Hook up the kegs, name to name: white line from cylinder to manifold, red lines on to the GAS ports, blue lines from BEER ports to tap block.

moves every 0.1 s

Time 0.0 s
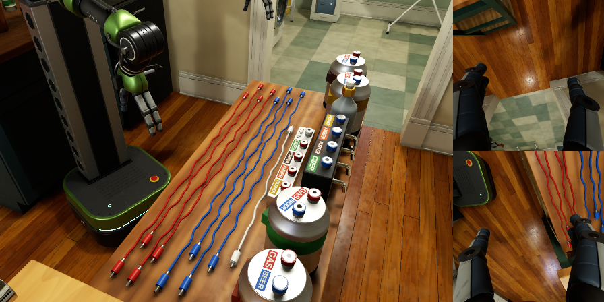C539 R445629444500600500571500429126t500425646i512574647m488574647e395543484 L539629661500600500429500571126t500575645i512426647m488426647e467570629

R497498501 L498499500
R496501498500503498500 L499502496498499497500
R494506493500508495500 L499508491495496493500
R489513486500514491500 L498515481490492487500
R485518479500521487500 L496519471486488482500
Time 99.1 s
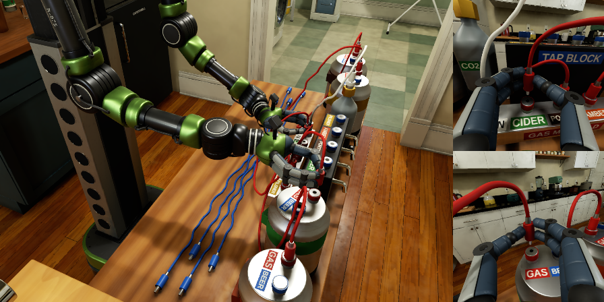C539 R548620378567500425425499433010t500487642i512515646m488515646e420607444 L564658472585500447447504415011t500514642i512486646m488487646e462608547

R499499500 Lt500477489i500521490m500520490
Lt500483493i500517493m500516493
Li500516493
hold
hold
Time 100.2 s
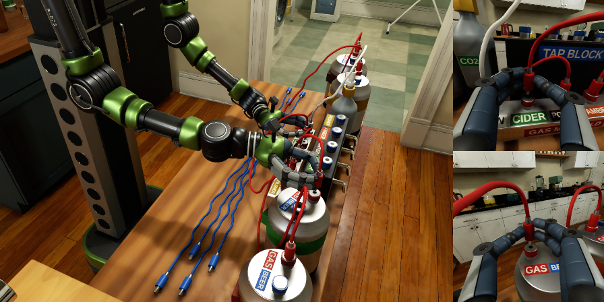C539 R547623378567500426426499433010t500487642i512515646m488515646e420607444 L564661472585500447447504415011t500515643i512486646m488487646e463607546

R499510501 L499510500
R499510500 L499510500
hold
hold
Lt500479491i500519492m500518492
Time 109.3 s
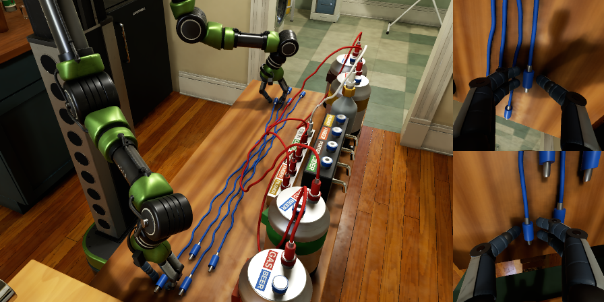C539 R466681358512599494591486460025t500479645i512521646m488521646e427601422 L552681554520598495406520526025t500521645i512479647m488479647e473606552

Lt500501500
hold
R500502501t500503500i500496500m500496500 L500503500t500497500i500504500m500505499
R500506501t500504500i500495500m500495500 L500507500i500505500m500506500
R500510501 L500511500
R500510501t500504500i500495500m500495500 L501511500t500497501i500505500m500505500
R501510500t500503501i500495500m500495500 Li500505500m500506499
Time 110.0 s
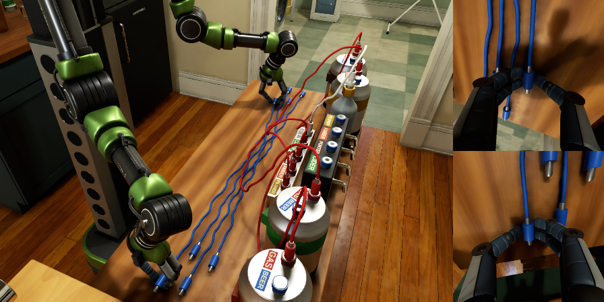C539 R465682358512599495591487460016t500482644i512516646m488516647e427601422 L551682554519598495406520526015t500516644i512483647m488484647e474605552

Ri500495500m500495500 Lt500504502i500501500m500502500
Rt500502499i500496498m500496498 Lt500493497i500509496m500510496
Rt500514494i500487494m500487494 Lt500482491i500518492m500519491
Rt500525487i500479489m500479489 L503509499t500474486i500524488m500525487
Rt500527486i500477489m500477489 Lm500524488
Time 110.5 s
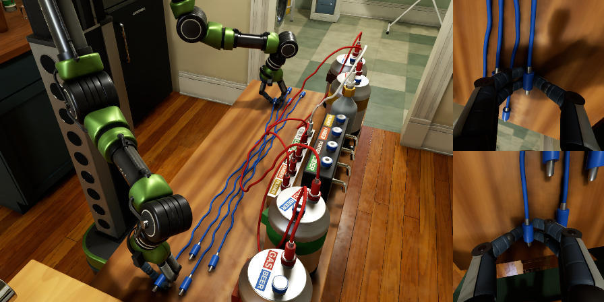C539 R465682358511599495591487460011t500485642i512514646m488513646e427601421 L551682554519598495406520526011t500514641i512485646m488486646e474606552

hold
Lt500477489
hold
R502505500500500499500t500524488 L502505499
R498496502499501496500 L499496499499500497500
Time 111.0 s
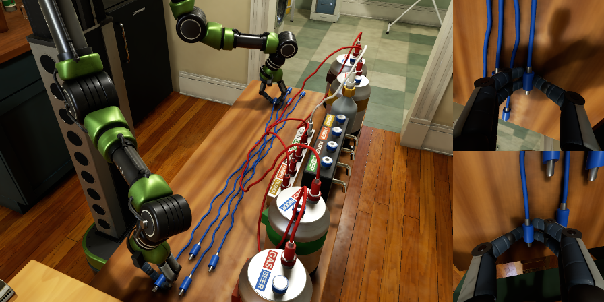C539 R465682358512599494591487460010t500486642i512514646m488513646e427601422 L551682554520598495406521526011t500513641i512485646m488486646e473606552

R493485506498501492500 L496485499497498494500
R484472514498503485500 L494472498492496489500
R476460524497505479500t500523489i500479490m500479490 L491459498487492485500
R472452539498507473500t500518493i500483493m500483493 L490451497482489481500
R476448550498508469500t500521491i500481491m500481491 L491446495478486480500
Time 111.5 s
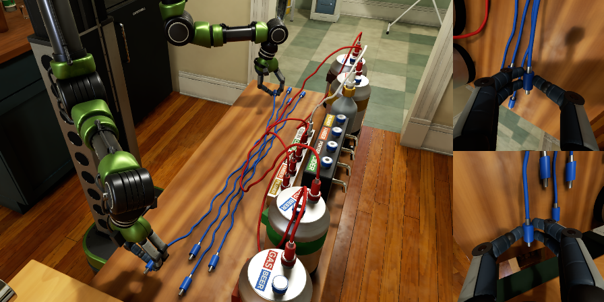C539 R460671366535593490583465456011t500485642i512514646m488513646e415607436 L550670553537592484409539514011t500514642i512485646m488486646e461608552

R489445559500508468500t500524489i500478490m500479490 L495444492475484481500
R504445563502508468500t500525487i500477489m500477489 L499444490474484483500
R519446563505508470500 L502445488474484485500
R530447562508507471500 L504447487475484486500
R538449560511506473500 L505449486475485487500
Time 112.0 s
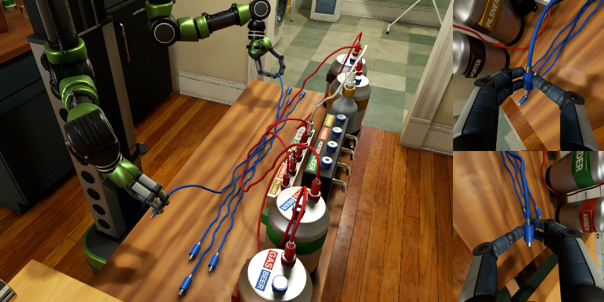C539 R465650389567573488557438446011t500486642i512514646m488513646e401608462 L550648548561572467421557478011t500514642i512485646m488486646e448608551

R543451558514505475500 L506451484476485488500
R547454557516503478500 L508453483476486489500
R550457557518502479500 L510456481477486490500
R553460557519502480500 L514458479477487490500
R556463557520503480500 L516461476477487490500
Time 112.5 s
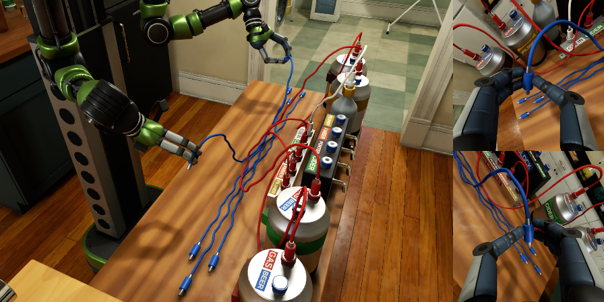C539 R484632411585553497536438430011t500486642i512514646m488513646e393606469 L555630541577551461436555446011t500514642i512486646m488486646e442608549

R558466557520504481500 L519463473476487490500
R559469558521504480500 L522465472476487491500
R561472557522506480500 L526467470476488491500t500476487i500522490
R564476556523507479500 L529470469475488491500
R567482553524509479500 L533475468475488491500
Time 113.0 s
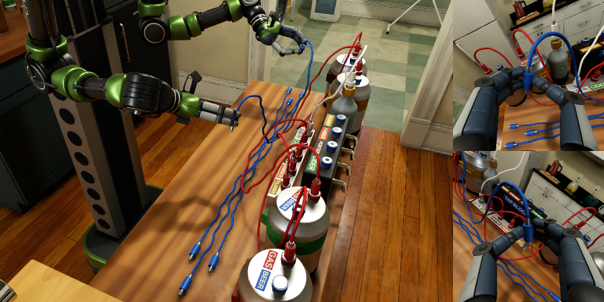C539 R509620433596529500515453413011t500486642i512514646m488513646e386605464 L565616529588529463453540421011t500514642i512485646m488486646e441608550

R569488550524510479500 L537479468475488491500
R572496546524511480500 L541484468476488491500
R574502542523512481500 L545488468476488491500
R577509535523513483500 L550493468477488492500
R579515526522514486500 L553497468479488493500
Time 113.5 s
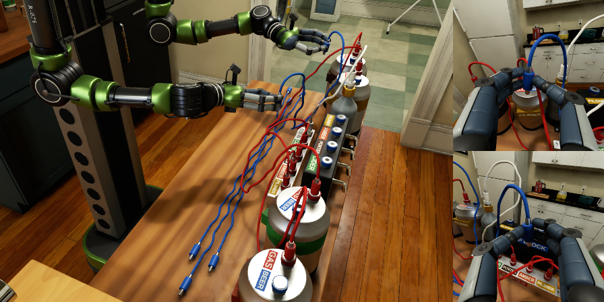C539 R538619449599505490491481402011t500486642i512514646m488513646e394608453 L583610517596508472471516406011t500514642i512485646m488486646e447608552

R577519513518513490500 L553502470483490495500
R573520501513510494500 L549505473488493496500
R565517492 L540507479
R558513490 L530506485
R553509496501502500500 L523507488499499499500
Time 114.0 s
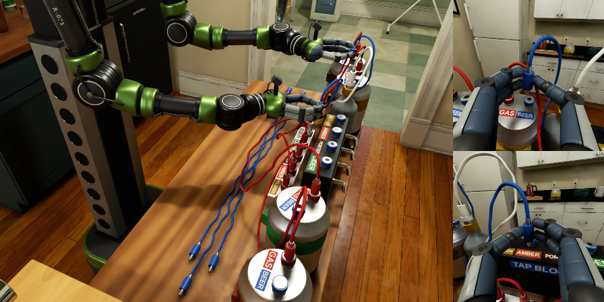C539 R566626449598500480480496402011t500486642i512514646m488513646e420607450 L600612508598500479479504402011t500514642i512485646m488486646e463608550

R550508505 L519509491
R545506518 L517513492
R539506529 L514516493
R532504535 L510517495
R525503536 L506517497
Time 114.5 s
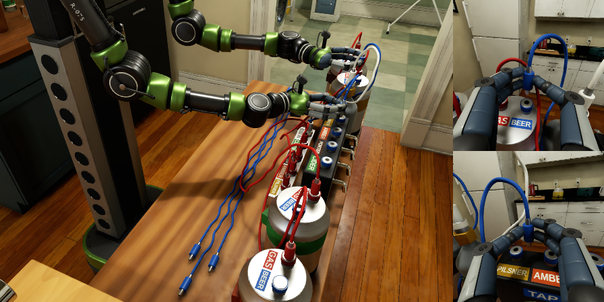C539 R582628457598500479479496402011t500486642i512514646m488513646e440602451 L607618505598500479479503402011t500514642i512485646m488486646e470606548

R515501527t500520490i500481491m500482492 L502512499
Rt500516493i500484493m500484493
L499502499
hold
hold
